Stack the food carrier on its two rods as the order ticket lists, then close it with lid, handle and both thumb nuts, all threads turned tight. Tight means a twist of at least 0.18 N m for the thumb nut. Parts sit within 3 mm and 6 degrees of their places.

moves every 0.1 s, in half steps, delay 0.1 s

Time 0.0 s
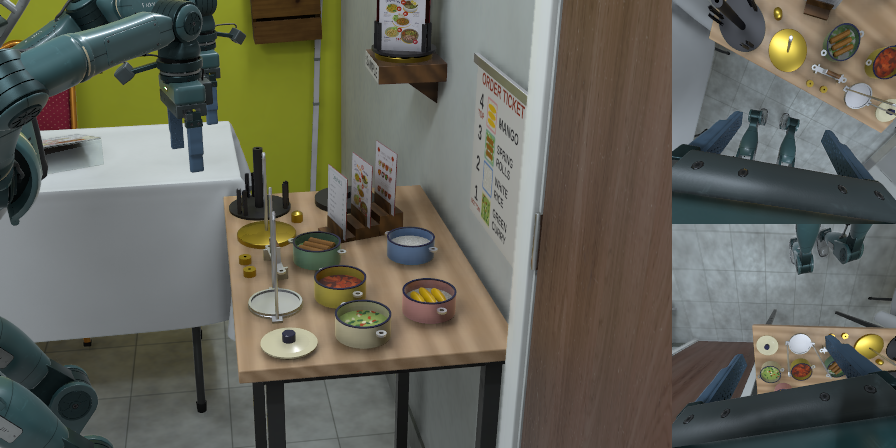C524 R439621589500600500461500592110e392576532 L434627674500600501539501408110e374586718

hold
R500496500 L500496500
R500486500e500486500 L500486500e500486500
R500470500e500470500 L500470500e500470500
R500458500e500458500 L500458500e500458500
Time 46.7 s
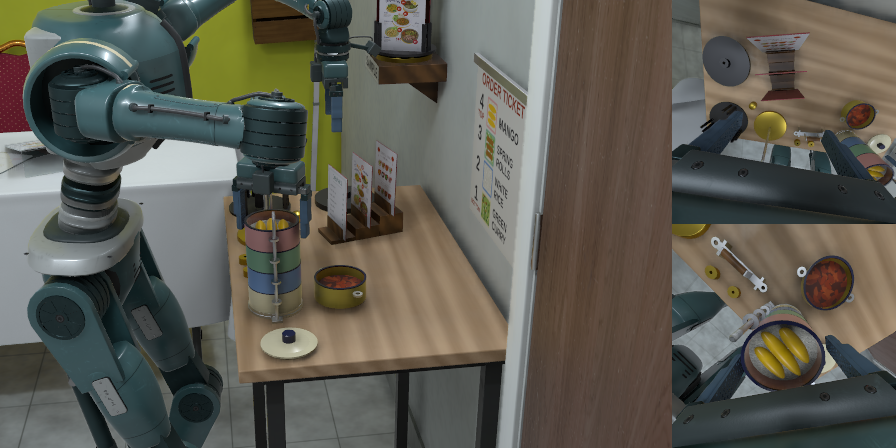C524 R470663613500600500595500469110e477593540 L498636689500600500511500401110e451572747

R500466500
R499476498
hold
R500498500
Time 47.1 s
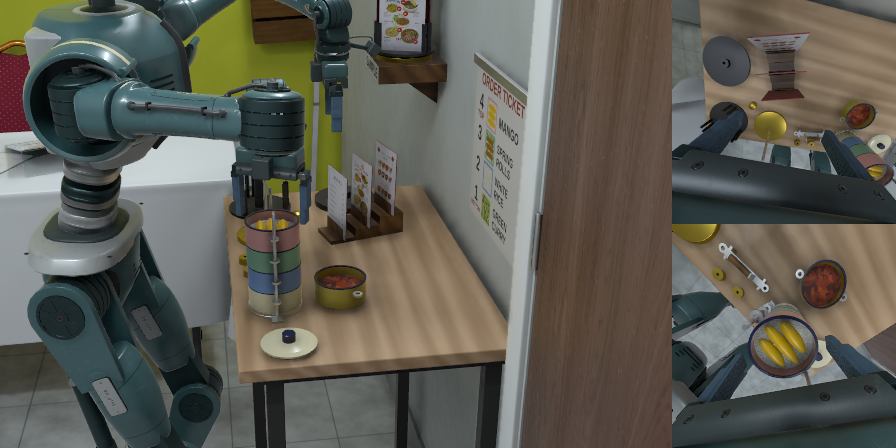C524 R470657613500600500595500468110e476589539 L498636689500600500511500401110e451572747

hold
hold
R501480494500500500460
R504458483500500500460
R508442457500498500460
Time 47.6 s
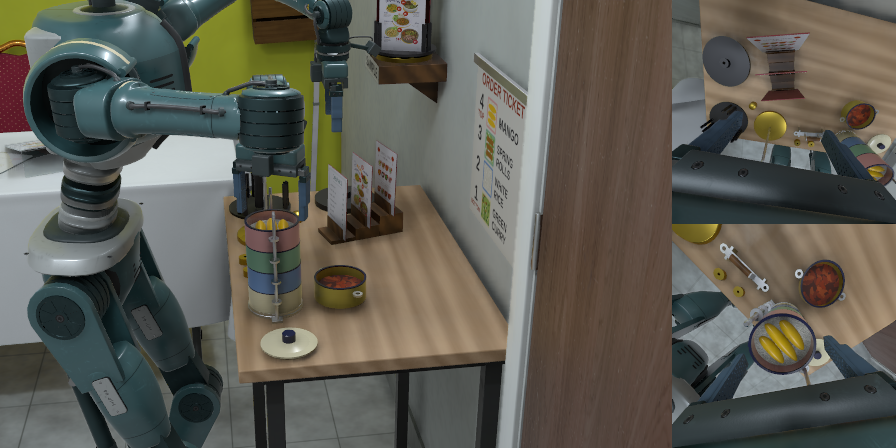C524 R471654612500600500595500468101e476588538 L498636689500600500511500401110e451572747

R512440433500498500460
R515462415500498500460
R518496408500500500463
R518536416
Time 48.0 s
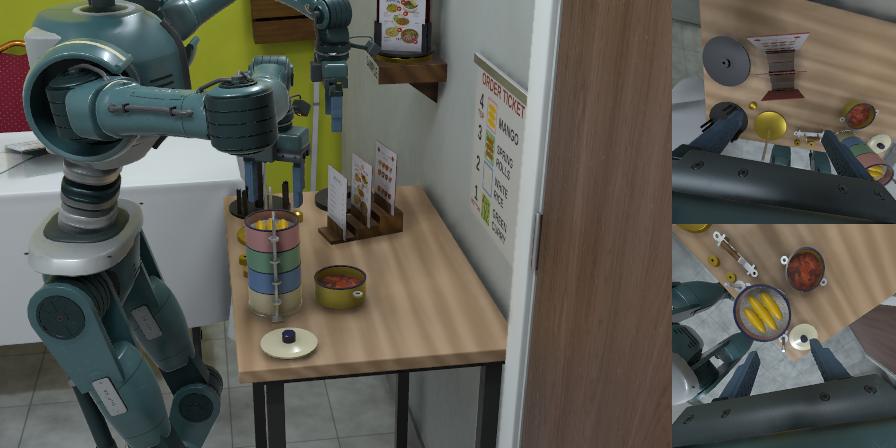C524 R473645598500600501595500470065e468583525 L498636689500600500511500401110e451572747

R515566427497498499500e453530447
R513584442e465532463
R511590453
R508596464
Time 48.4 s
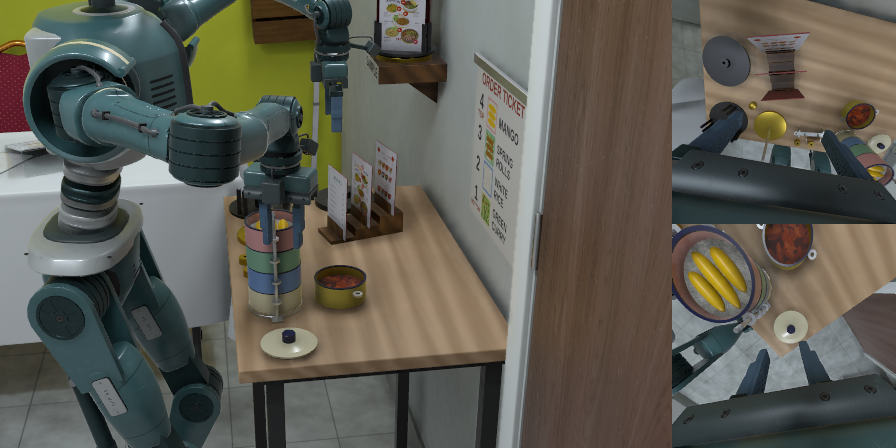C524 R476659583500600500596500471042e457589513 L498636689500600500511500401110e451572747

R506600472
R505600482500498500500
R504592491
R501572497
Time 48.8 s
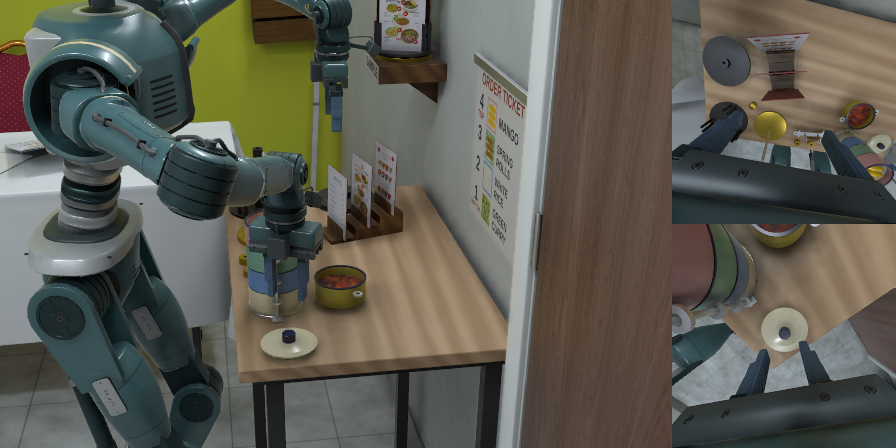C524 R478680578500600499596500471042e455599511 L498636689500600500511500401110e451572747

R500546500
R500520500
hold
R500500500
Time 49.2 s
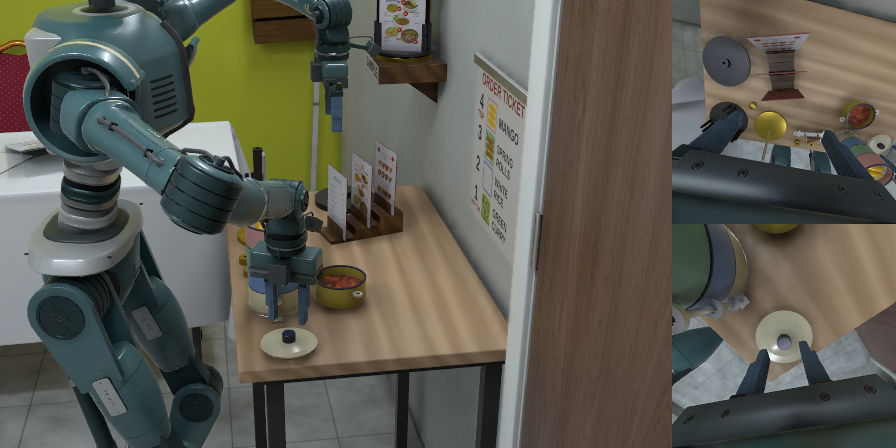C524 R477689577500600499596500472042e455604512 L498636689500600500511500401110e451572747

hold
R500502500
R500518500e506502506
R500536500
R500540500
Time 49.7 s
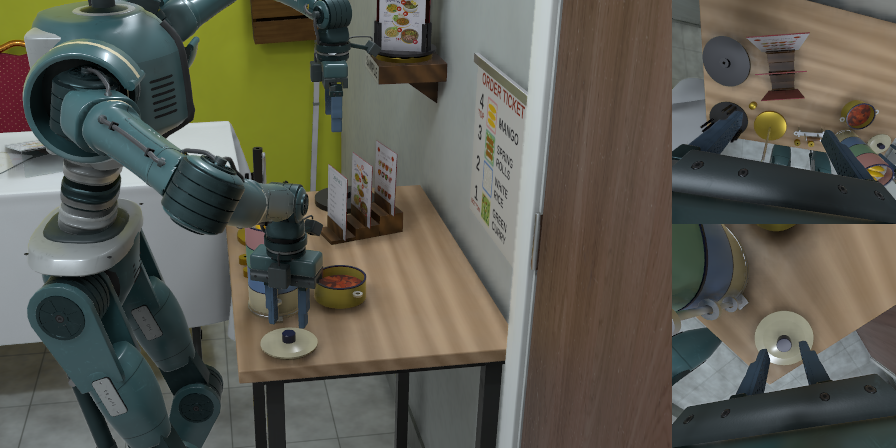C524 R477691577500600499596500472042e456605512 L498636689500600500511500401110e451572747

R500534500
R500520500
hold
hold
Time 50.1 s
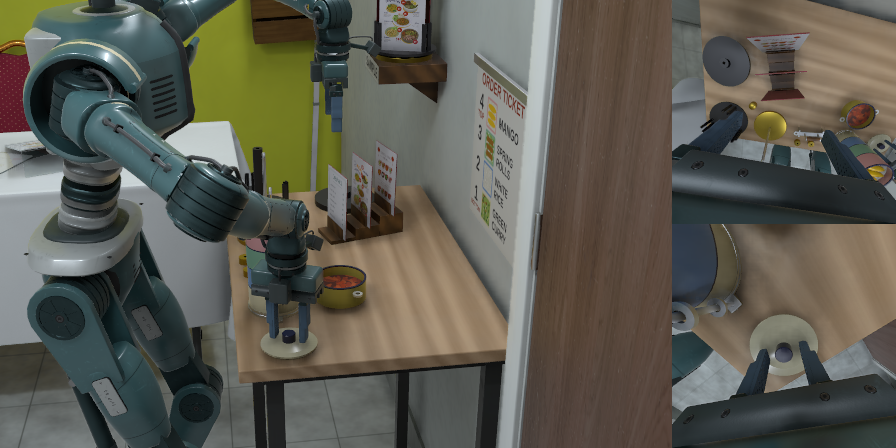C524 R478697577500600499596500472042e457608514 L498636689500600500511500401110e451572747

hold
R499498498500500500476
hold
R500500500
hold
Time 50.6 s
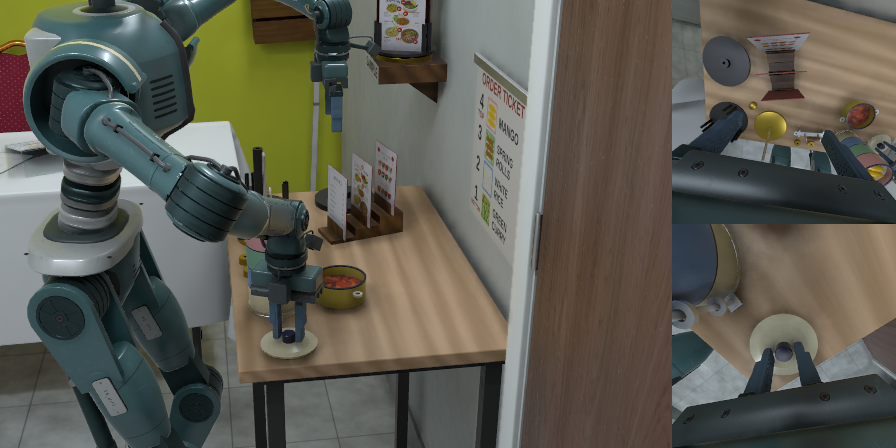C524 R477697577500600499596500472025e456608514 L498636689500600500511500401110e451572747

R500500500500500500492
hold
R500488500
R500466500500500500504
R501438502500496500500
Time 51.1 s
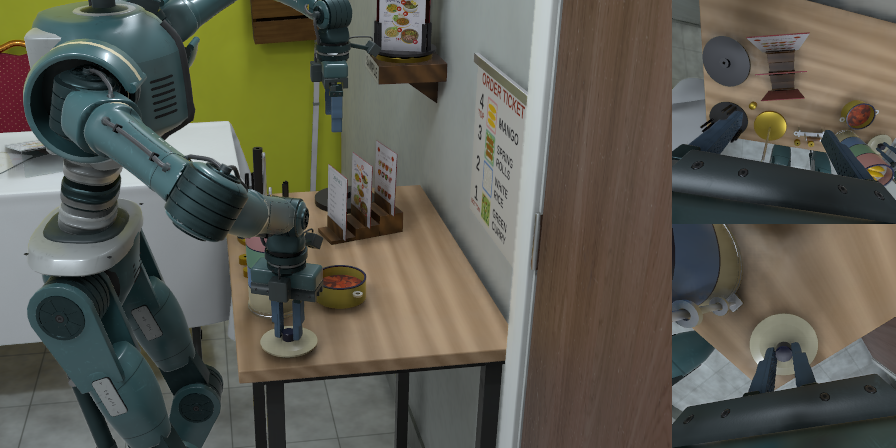C524 R477695577500600499596500472022e456608514 L498636689500600500511500401110e451572747

R499412503500486500500
R499396503500480500500
R498392504500476500500e494442490
R497394507498474501500
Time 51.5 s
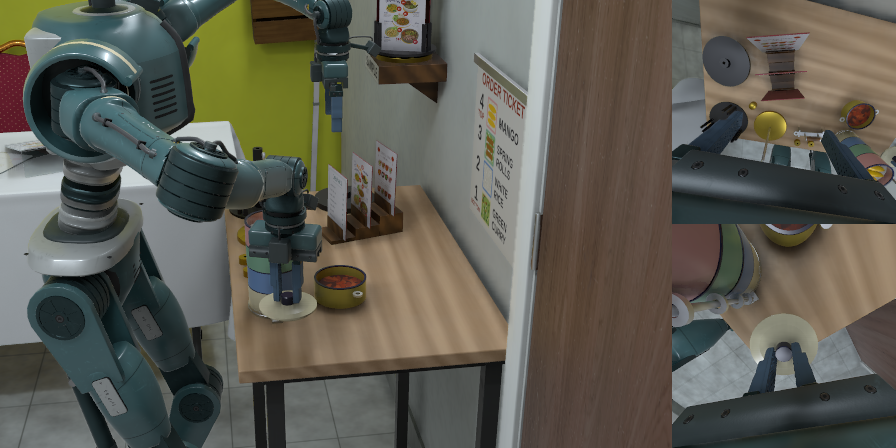C524 R477676578501600500598499482022e454600510 L498636689500600500511500401110e451572747

R496394509498474501500
R496394512500476500500
R496396519500478500500
R494406532501480502500
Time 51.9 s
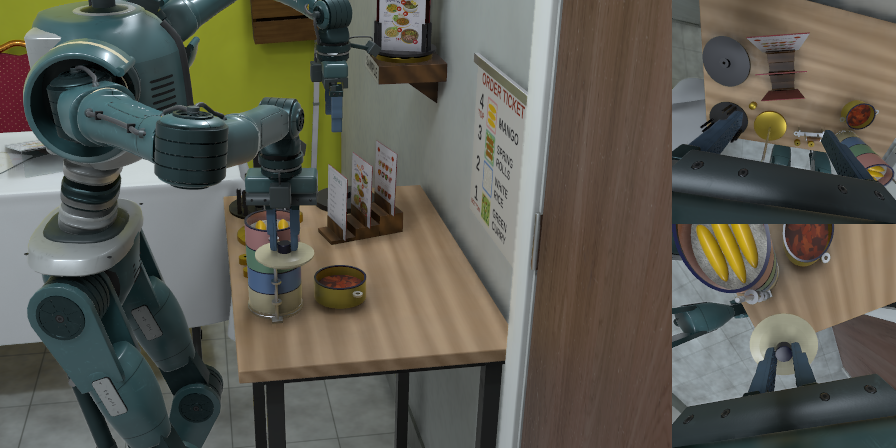C524 R477653580501600499600499500022e453589509 L498636689500600500511500401110e451572747

R490422551501480502500e532452536
R485444571500482500500
R481468590500484500500
R482490599500486500500
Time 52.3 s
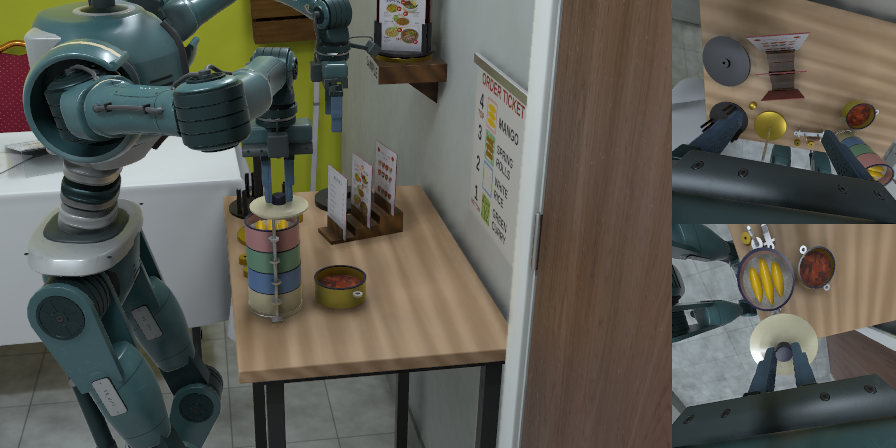C524 R474639592501600499599499514022e460579516 L498636689500600500511500401110e451572747

R482506599500488500500
R483516582501490502500
R489520554
R495516527502498499500
